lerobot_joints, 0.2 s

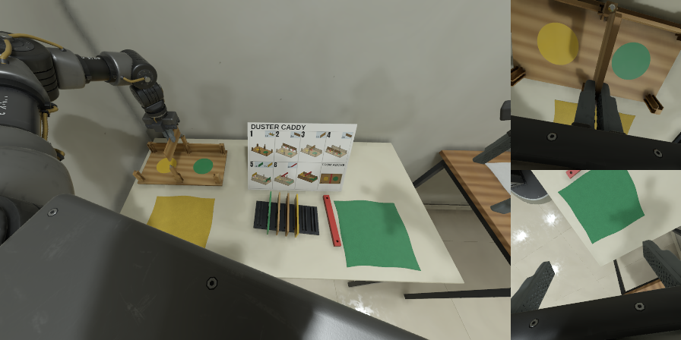R joints 140 43 -131 116 -72 29 -115, 461 -345 440, 0 0 -100, 100 -1 0, 110. L joints 100 57 -125 79 -64 10 -48, 516 537 197, 0 0 -100, 32 -95 0, 5. Torso joints 919. Head 20 55. Camera 118 25 755, 54 20 -82, 34 -94 0
{"right_j1.pos": 139.6, "right_j2.pos": 42.8, "right_j3.pos": -131.2, "right_j4.pos": 115.5, "right_j5.pos": -71.7, "right_j6.pos": 29.3, "right_j7.pos": -115.2, "right_grip.pos": 100, "left_j1.pos": 99.7, "left_j2.pos": 56.6, "left_j3.pos": -125.4, "left_j4.pos": 79.2, "left_j5.pos": -63.9, "left_j6.pos": 10.1, "left_j7.pos": -48.2, "left_grip.pos": 4, "t1.pos": 919.5, "pan.pos": 20.0, "tilt.pos": 54.9}

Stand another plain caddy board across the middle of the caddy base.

{"right_j1.pos": 139.6, "right_j2.pos": 42.8, "right_j3.pos": -131.2, "right_j4.pos": 115.5, "right_j5.pos": -71.7, "right_j6.pos": 29.3, "right_j7.pos": -115.2, "right_grip.pos": 100, "left_j1.pos": 98.1, "left_j2.pos": 56.3, "left_j3.pos": -125.2, "left_j4.pos": 78.6, "left_j5.pos": -62.7, "left_j6.pos": 9.8, "left_j7.pos": -48.3, "left_grip.pos": 0, "t1.pos": 919.4, "pan.pos": 20.0, "tilt.pos": 54.9}
